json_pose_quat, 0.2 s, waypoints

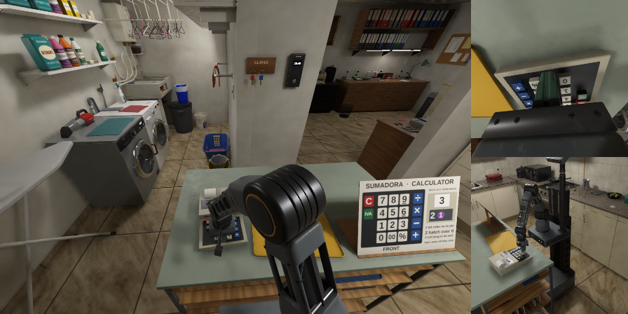R 392 179 57, 1 0 -100, -6 100 0, 0. Base. Camera 26 158 703, 82 -7 -57, -9 -100 0
{"arm": {"position": [0.392, 0.179, 0.057], "rotation": [0.003, -0.030, 1.000, 0.002], "gripper": 0.000}, "base": [0.000, 0.000, 0.000]}

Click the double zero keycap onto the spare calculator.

{"arm": {"position": [0.391, 0.179, 0.065], "rotation": [-0.002, -0.039, 0.999, -0.002], "gripper": 0.040}}
